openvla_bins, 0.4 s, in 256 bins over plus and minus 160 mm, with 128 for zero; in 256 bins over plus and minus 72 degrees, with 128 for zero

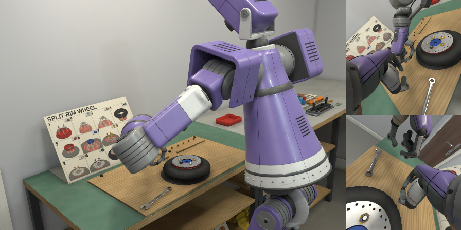R -69 206 1457, 4 95 31, -83 21 -52, 2, tips 18 34 106, 18 57 108, 6 43 66, -10 40 59. L -83 186 1341, 5 95 31, 24 29 -93, 9, tips 17 -30 106, 18 -64 108, 6 -43 74, -10 -40 66. Base. Camera 709, -5 -95 -31

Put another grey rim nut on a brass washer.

193 102 153 127 101 119 0 128 128 128 128 128 128 128 129 128 128 128 128 128 128 128 128 128 128 24 128 128 128 128 128 128 128 128 128 128 128 128 128 128 128
